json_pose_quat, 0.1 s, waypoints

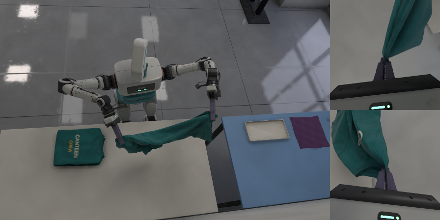R 559 -210 1299, 85 23 -47, 52 -28 81, 4. L 602 280 1506, 94 -26 -22, -7 46 -88, 3. Base. Camera 969 -224 2587, -39 22 -90, 26 96 12
{"right": {"position": [0.559, -0.210, 1.299], "rotation": [0.222, 0.653, 0.556, 0.463], "gripper": 0.004}, "left": {"position": [0.602, 0.280, 1.506], "rotation": [0.478, -0.326, 0.708, -0.404], "gripper": 0.003}, "base": [0.000, 0.000, 0.000]}

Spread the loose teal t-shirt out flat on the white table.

{"right": {"position": [0.554, -0.237, 1.361], "rotation": [0.321, 0.612, 0.576, 0.437], "gripper": 0.000}, "left": {"position": [0.621, 0.323, 1.457], "rotation": [0.427, -0.444, 0.664, -0.423], "gripper": 0.000}}
